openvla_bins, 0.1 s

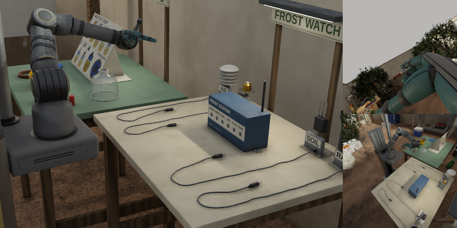R -89 -255 1568, 78 22 -59, -59 -4 -80, 69, tips 13 -10 103, 15 89 104, 4 54 94. Camera 728, 1 -92 -38

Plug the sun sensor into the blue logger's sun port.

128 128 128 128 128 128 193 128 128 128 128 128 128 128 128 127
